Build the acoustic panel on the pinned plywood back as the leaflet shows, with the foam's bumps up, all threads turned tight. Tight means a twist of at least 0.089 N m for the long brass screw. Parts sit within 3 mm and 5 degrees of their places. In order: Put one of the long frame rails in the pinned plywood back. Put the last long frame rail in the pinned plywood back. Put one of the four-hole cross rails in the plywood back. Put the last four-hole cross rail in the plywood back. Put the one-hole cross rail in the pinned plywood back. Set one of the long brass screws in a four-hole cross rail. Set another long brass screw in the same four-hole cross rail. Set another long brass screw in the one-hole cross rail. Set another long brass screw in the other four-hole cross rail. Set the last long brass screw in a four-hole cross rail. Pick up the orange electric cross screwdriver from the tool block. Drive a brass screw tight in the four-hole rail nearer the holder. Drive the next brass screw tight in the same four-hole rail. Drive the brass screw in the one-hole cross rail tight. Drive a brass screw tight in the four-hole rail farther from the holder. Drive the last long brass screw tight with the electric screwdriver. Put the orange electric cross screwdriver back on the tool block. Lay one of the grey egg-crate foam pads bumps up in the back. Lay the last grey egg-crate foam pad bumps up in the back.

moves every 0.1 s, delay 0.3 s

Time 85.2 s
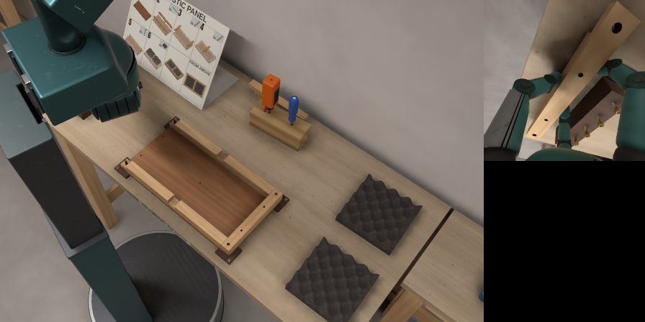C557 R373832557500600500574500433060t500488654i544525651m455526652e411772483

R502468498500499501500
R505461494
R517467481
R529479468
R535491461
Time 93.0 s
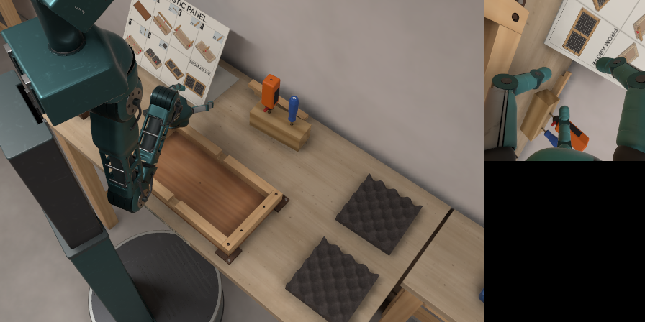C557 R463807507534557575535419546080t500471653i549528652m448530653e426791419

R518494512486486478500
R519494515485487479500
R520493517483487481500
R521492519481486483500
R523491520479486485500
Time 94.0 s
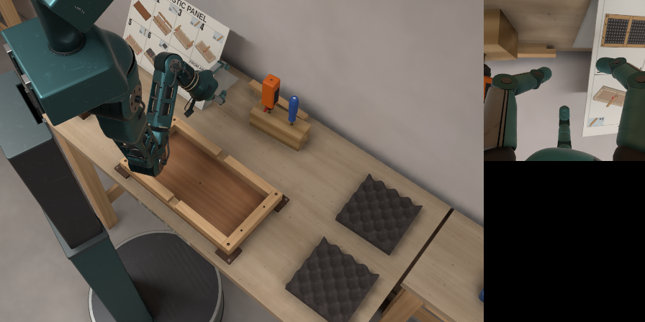C557 R484800522539569561446464576080t500471653i549528652m448530653e437791448

R533479514477481499500
R535479511478481501500
R536487510479482503500
R535498509480482505500
R534510509481482506500
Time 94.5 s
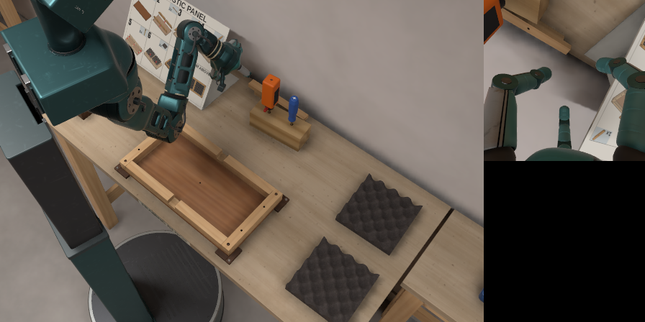C557 R500791531530587539420500560080t500471653i549528652m448530653e448781471

R532517509483482506500
R525518507487486505500
R517515505492490504500
R508509502497495502500
hold
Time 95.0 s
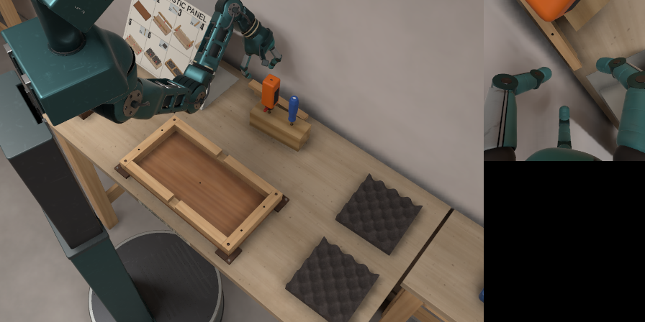C557 R519792535512599510404508528080t500471653i549528652m448530653e464767484

hold
hold
R500500500500500500500t500489500i490494500m508495500
Ri485492501m515491500
Ri486492501
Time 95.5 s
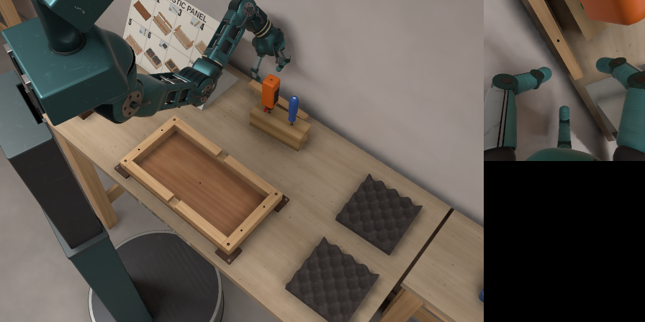C557 R523796536507600504402506518080t500471653i549528652m448530653e467763485

Ri489493500
R499500500t500499500
hold
hold
hold
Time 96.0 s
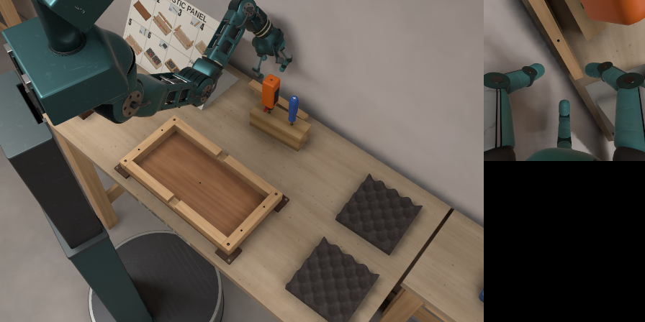C557 R523796536507600504402506518066t500460653i534520653m462522653e467763485

hold
R503507504
R504516508
R504523507
R503527504
R501529501
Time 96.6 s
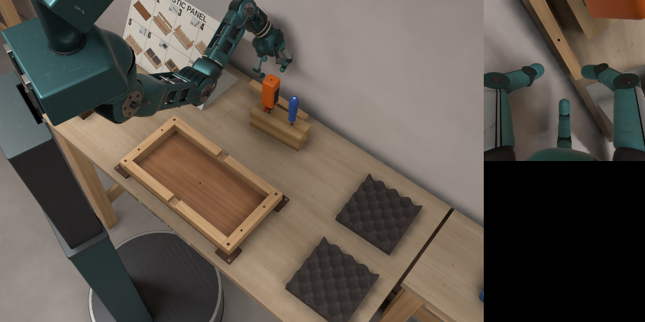C557 R524799537507600504402506518062t500460653i531518652m463521653e468763486

R500530500
R500530499
R501530499
R501530499
R501528500
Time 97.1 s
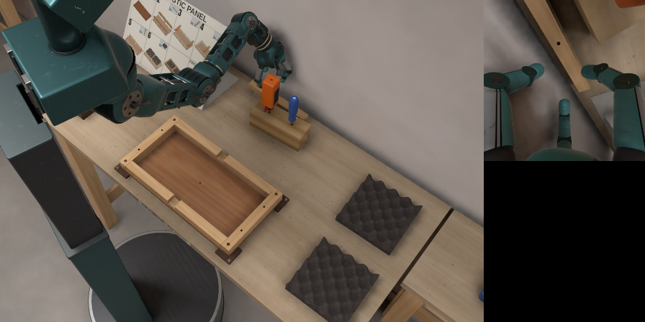C557 R525814539507600503402506518062t500460653i531518652m463521653e467763485

R501523500
R500517500
R500510499
hold
hold
